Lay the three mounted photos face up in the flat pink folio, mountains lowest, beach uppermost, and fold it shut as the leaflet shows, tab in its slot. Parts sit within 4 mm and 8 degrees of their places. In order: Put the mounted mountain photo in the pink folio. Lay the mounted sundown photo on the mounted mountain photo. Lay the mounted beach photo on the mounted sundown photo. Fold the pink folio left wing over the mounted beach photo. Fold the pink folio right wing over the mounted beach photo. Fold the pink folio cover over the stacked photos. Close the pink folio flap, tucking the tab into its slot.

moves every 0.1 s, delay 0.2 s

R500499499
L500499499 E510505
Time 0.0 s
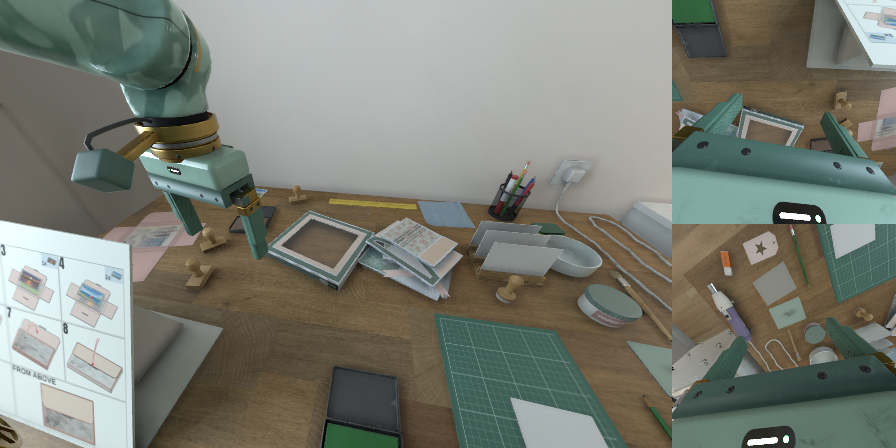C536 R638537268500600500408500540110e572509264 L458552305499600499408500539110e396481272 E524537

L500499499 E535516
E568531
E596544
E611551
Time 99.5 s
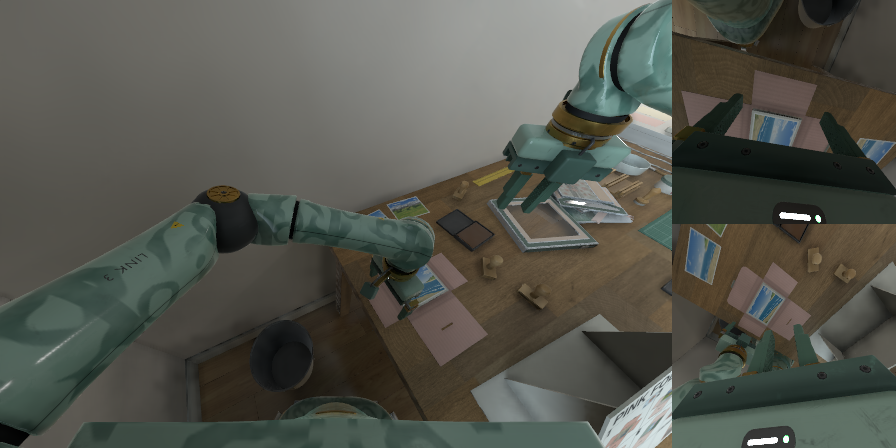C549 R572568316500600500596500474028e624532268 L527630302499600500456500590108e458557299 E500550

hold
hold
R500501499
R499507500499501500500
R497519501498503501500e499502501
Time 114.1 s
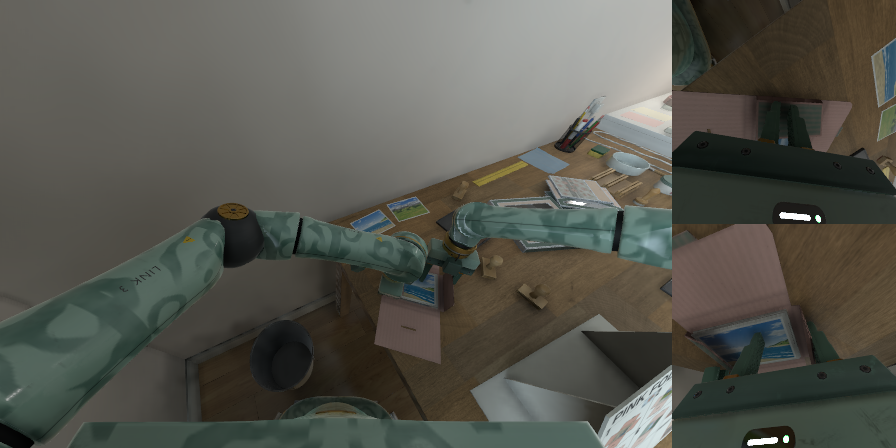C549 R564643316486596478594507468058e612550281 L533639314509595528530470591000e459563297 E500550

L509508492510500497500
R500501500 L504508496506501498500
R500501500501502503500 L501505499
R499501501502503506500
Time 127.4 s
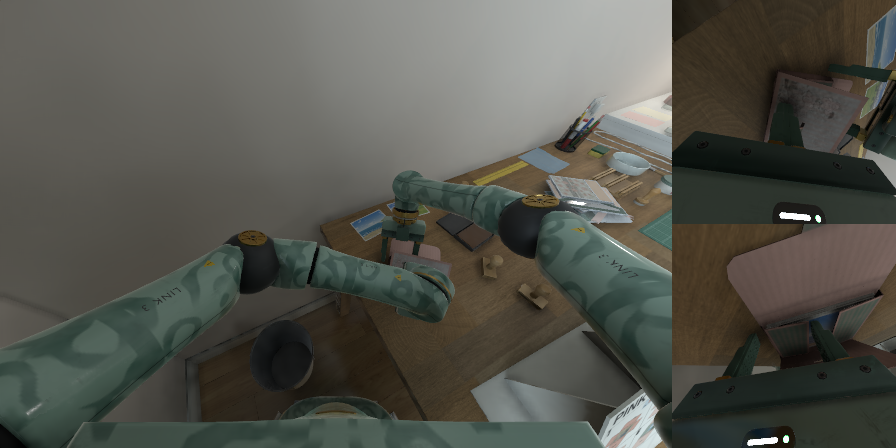C549 R541643332495587451596490472072e571562300 L541638310512588545525453585000e465572291 E500550

R498500500
hold
R499500500500500500511
hold
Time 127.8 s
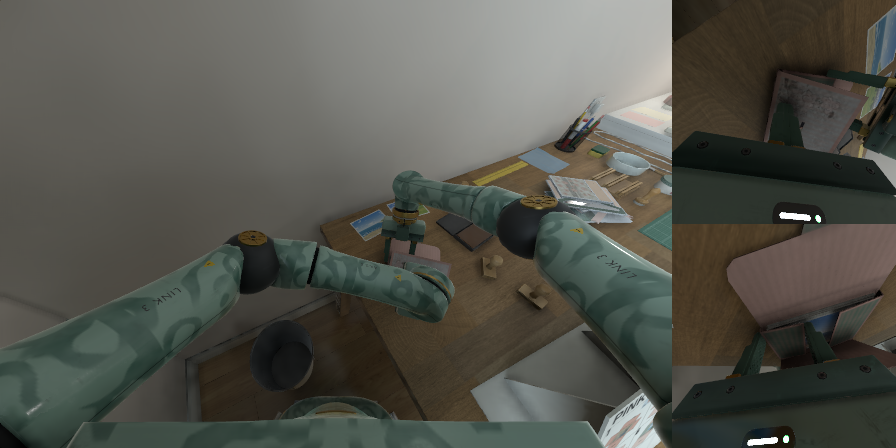C549 R541643332495587451595490472054e570562300 L541638311512588545525453585000e465572291 E500550

R500500499
hold
R501499500
R501494501
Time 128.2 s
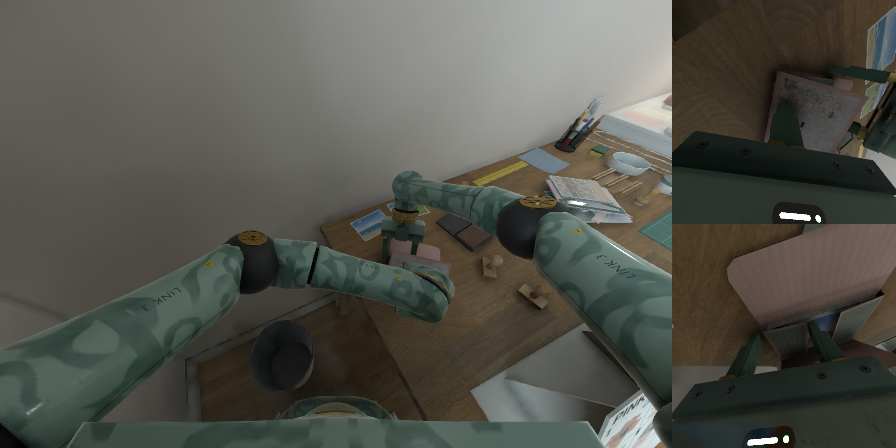C549 R541643332495587451595490472065e570562299 L541638311512588545525453585000e465572291 E500550

R501490502
R501493501
hold
hold
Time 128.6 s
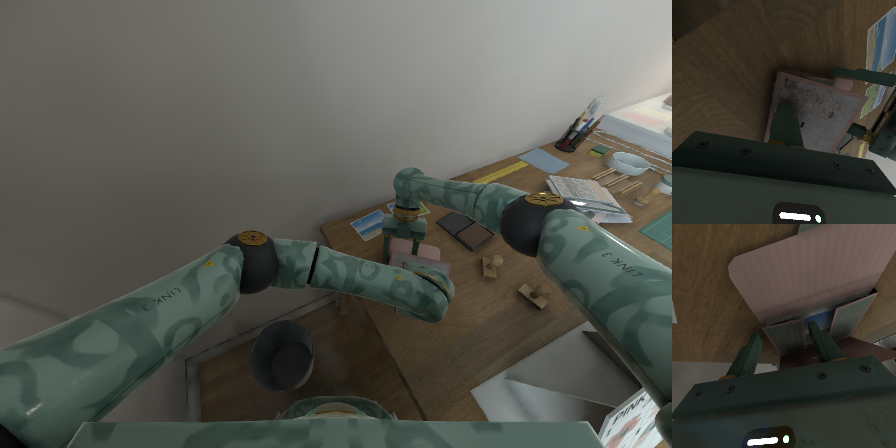C549 R541640333495587451595490472065e571561300 L541638311512588545525453585000e465572291 E500550

R512498507501499503500
R525498512501499506500
R531505509501500507500
R529511504502500506500 L500501499
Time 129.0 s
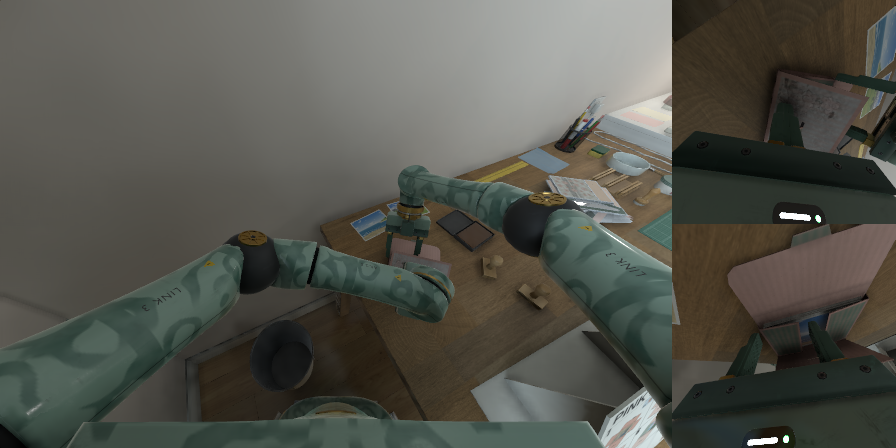C549 R545640335492587452596493472065e572561300 L541638311512588545525453585000e465572291 E500550

R518512501 L499503497504500499500
R506510500 L499506495508500498500
R499505500500500500500 L498507495508500498500
L499507497506501498500
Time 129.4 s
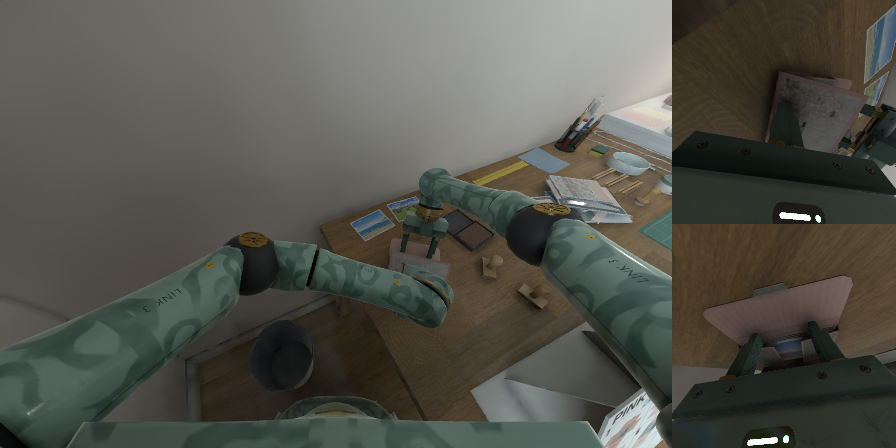C549 R555643337486587453596500472065e574564298 L541638310513587547524451584000e464572290 E500550

L500506501
L500504502500500500500
L501503504
L501503506
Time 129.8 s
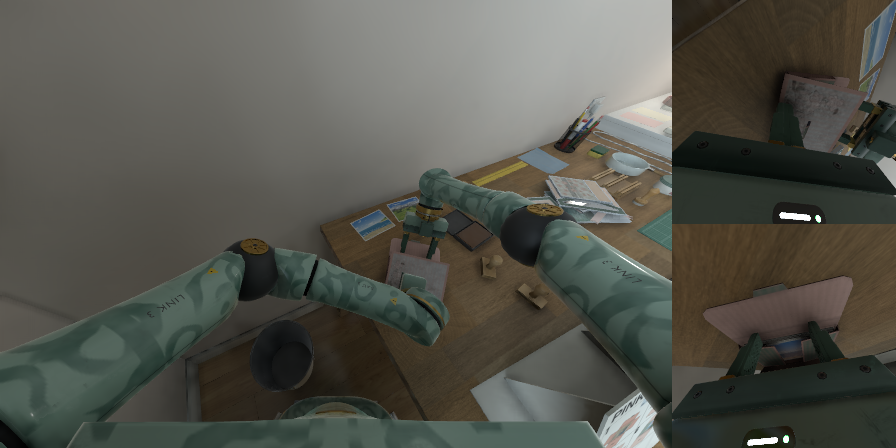C549 R555644337486587453596500472065e573565298 L541641309516582555523443579000e464575290 E500550

L502501509494501500500
L502499512489502499500
L503499513489502498500
R499505499 L503500513491502498500
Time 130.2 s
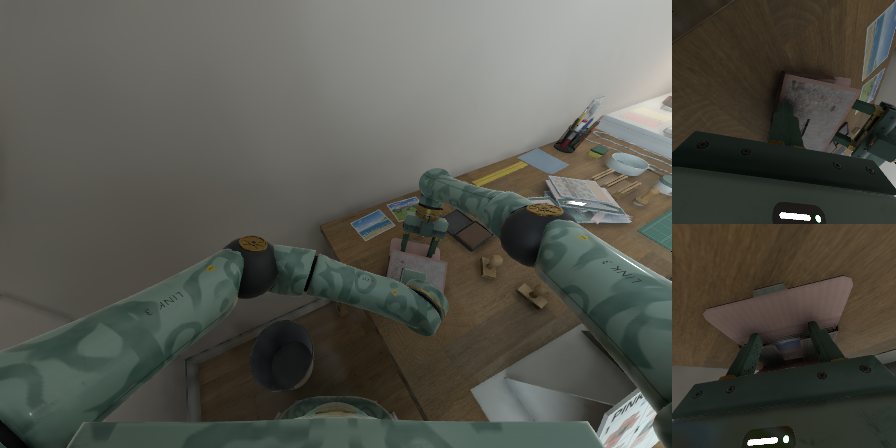C549 R555644337486587453596500472065e573565299 L541640311516584552524446581000e464574291 E500550

L502503513494503497500
L502505512497502497500
L501504508499501498500
R499504498 L500504507
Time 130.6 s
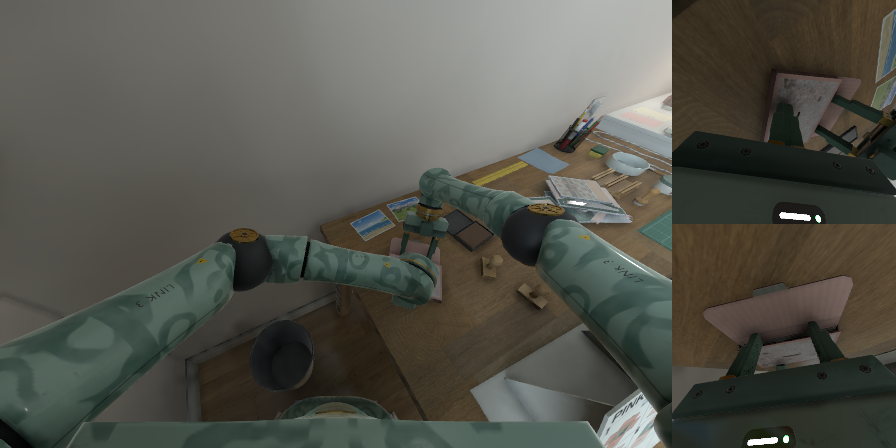C549 R555644338486587453596500472065e573565298 L543640315521590537526458587000e462572292 E500550

R499497499
R500490501501501499489
R501487506506506496500
R502488510512514493479 L499503501500500500500
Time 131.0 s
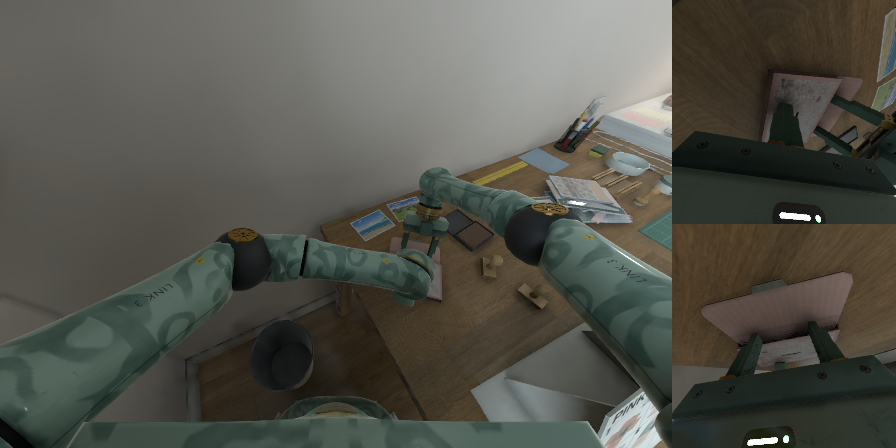C549 R555642337486587453596500472064e574565298 L543640316522590536526458587000e461572292 E500550

R504487515518523489500
R506485519521530486488 L499503501
R506488519516536488500
R506493516510540491492
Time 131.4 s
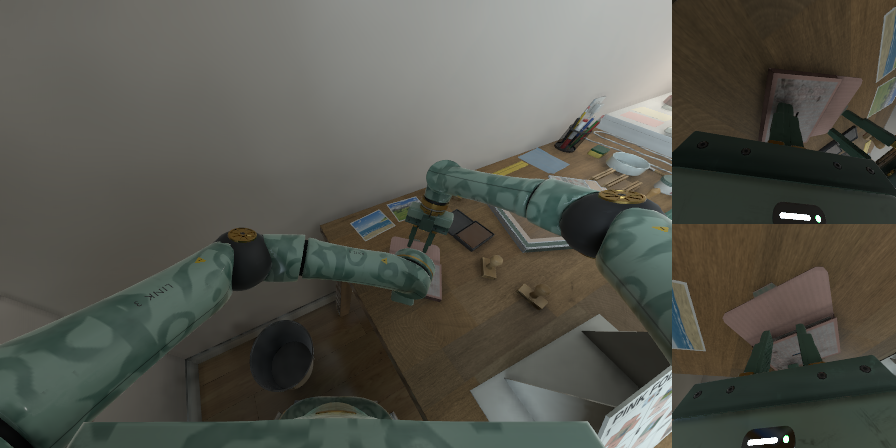C549 R556638342489595472588497452033e589556296 L543640316523590536526458587000e461572292 E500550

R507497515506543493500
R507499514503544495494
R507500514502544496500
R507499514503543495495
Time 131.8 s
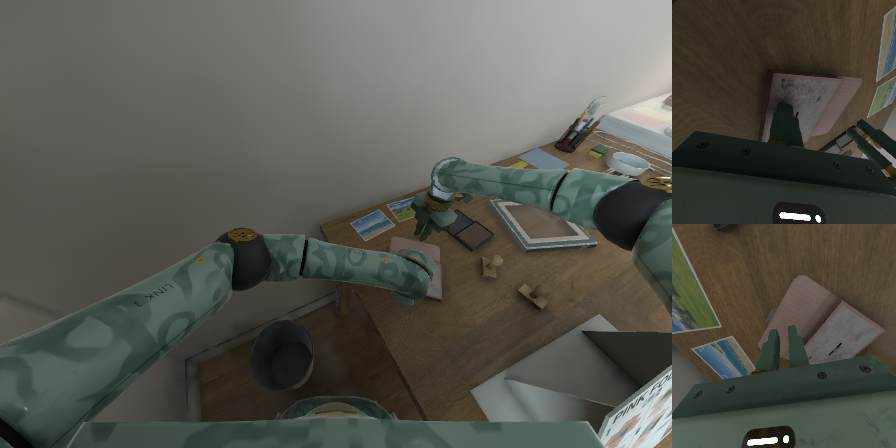C549 R560634350495600496537498407005e595550294 L543640316523590537526458587000e461572292 E500550

R506499510503535496500
R504499507502525497500e495494504 L499503501
R503500504501513498500
R501500502500504500500
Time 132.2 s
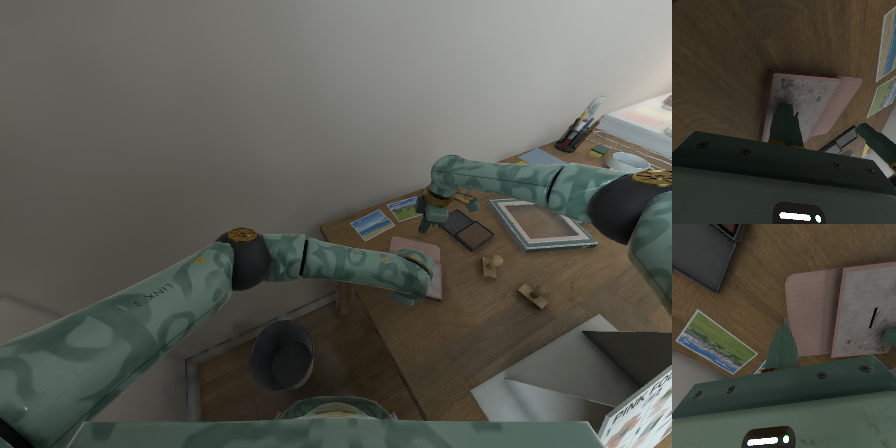C549 R562634355499600501484501401000e593548296 L543640316523590537526458587000e461572292 E500550

hold
hold
R487509505
R476518510499500500500
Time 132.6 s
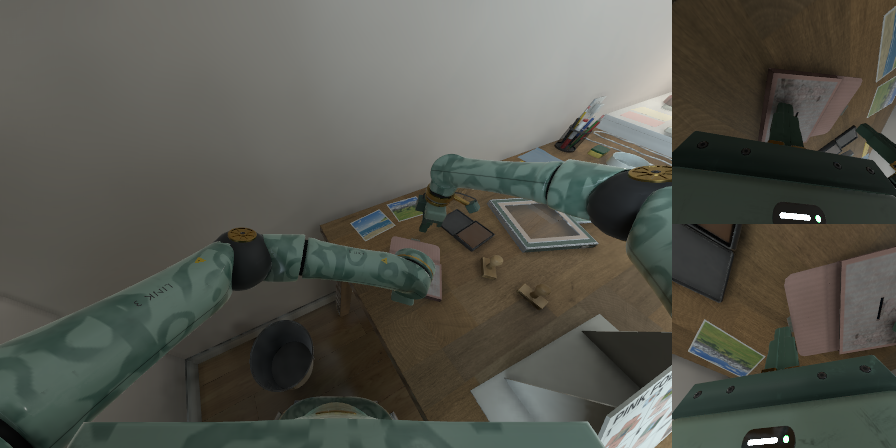C549 R563633356500600501472501404000e592547296 L543640316523590537526458587000e461572292 E500550

R476521508
R482520504
R490516501
R497511500
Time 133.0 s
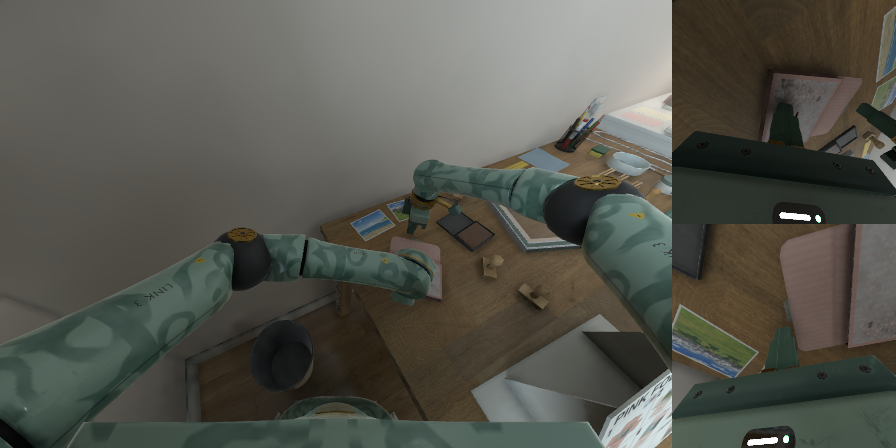C549 R556640359500600500472500404000e583553299 L543640316523590536526458587000e461572292 E500550

R500506500
hold
hold
R499501497
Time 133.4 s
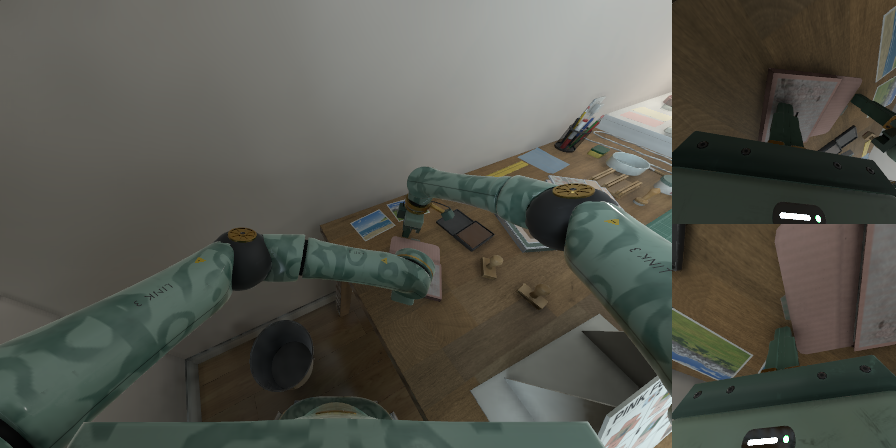C549 R553645359500600500472500404000e579557300 L543640316523590537526458587000e461572292 E500550

R499501495
R498501494
R498501494
R499498495
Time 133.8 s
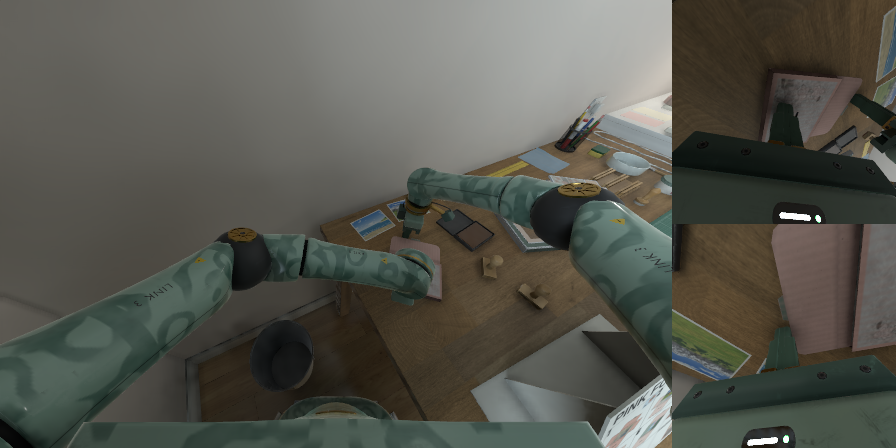C549 R553645358500600501472501404000e580556299 L543640316523590537526458587000e461572292 E500550

R499494495
R498489495
R498485494
R497483492e508484500
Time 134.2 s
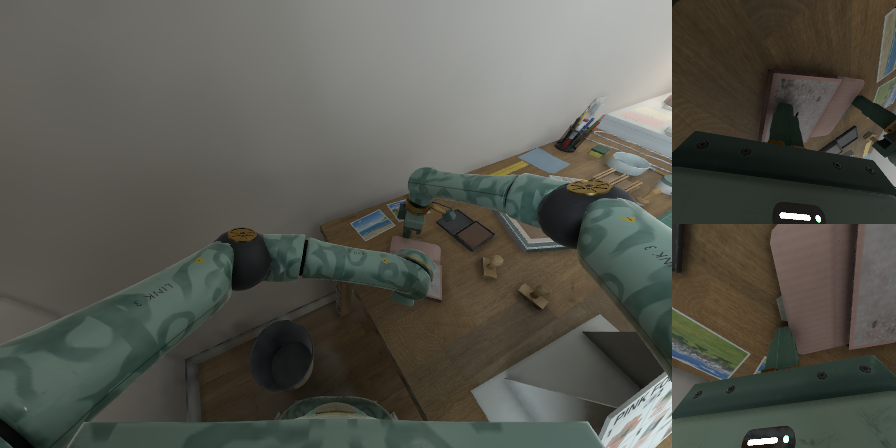C549 R553643357500600501472501404000e582555299 L543640315523590536526459587000e461572292 E500550

R497484490499500500500
R496486488
R497488489
R499489497
